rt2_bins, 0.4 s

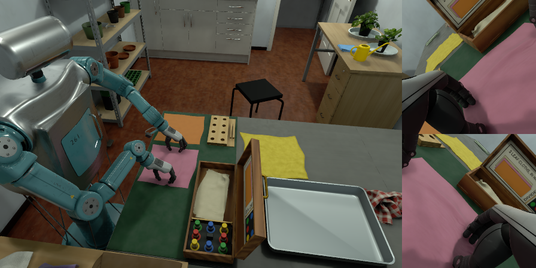R 409 70 15, 0 0 -100, 100 1 0, 35, tips 15 21 124, 21 72 126, 4 70 125. L 417 267 15, 1 0 -100, -100 0 -1, 39, tips 15 -18 124, 21 -69 126, 4 -75 125. Base. Camera 668 -634 927, -10 75 -66, 99 13 0

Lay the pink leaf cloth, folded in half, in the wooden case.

0 128 128 128 128 128 128 180 128 130 128 128 132 128 128 129 128 128 128 128 128 128 128 217 129 115 126 128 134 126 128 134 127 128 128 128
